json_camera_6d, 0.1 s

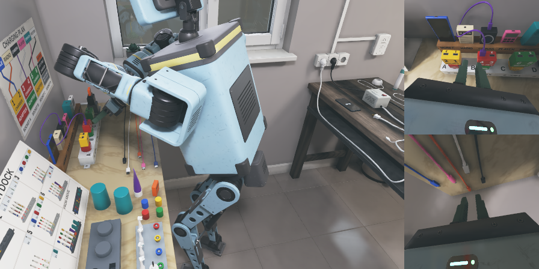R -394 -198 1478, -9 18 98, -99 6 -10, 19. L -457 -66 1176, -78 61 15, -13 -39 91, 19. Base. Camera 1580, 2 -82 -58
{"right": {"position": [-0.394, -0.198, 1.478], "rotation": [0.078, 0.982, -0.170, -0.993, 0.062, -0.101], "gripper": 0.019}, "left": {"position": [-0.457, -0.066, 1.176], "rotation": [-0.615, -0.690, -0.382, -0.133, -0.386, 0.913], "gripper": 0.019}, "base": [0.000, 0.000, 0.000]}

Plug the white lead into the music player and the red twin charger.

{"right": {"position": [-0.394, -0.188, 1.482], "rotation": [0.079, 0.982, -0.172, -0.993, 0.061, -0.104], "gripper": 0.019}, "left": {"position": [-0.429, -0.037, 1.154], "rotation": [-0.767, -0.641, -0.033, 0.076, -0.142, 0.987], "gripper": 0.019}, "base": [0.000, 0.000, 0.000]}
